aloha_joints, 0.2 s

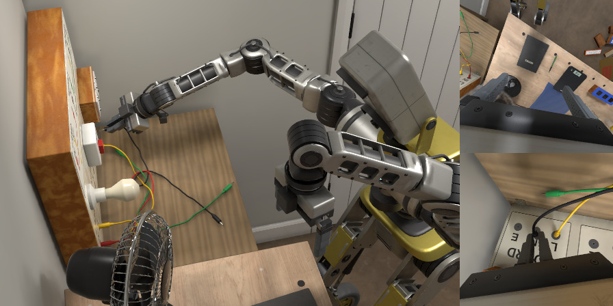R joints 95 82 -108 77 53 -35 22, 531 -652 107, 67 -44 -60, 21 89 -41, 10. L joints 151 12 -132 48 -32 115 -153, 437 162 472, 0 0 -100, 0 100 0, 110. Torso joints 359. Base. Camera 870 705 1367, -33 -61 -72, -87 50 -2
[2.630, 0.205, -2.296, 0.842, -0.564, 2.009, -2.668, 1.00, 1.665, 1.422, -1.889, 1.336, 0.926, -0.608, 0.381, 0.09, 0.359, 0.000, 0.000, 0.000]

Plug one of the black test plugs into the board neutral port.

[2.630, 0.205, -2.296, 0.842, -0.564, 2.009, -2.668, 1.00, 1.654, 1.392, -1.882, 1.320, 0.869, -0.653, 0.467, 0.00, 0.359, 0.000, 0.000, 0.000]
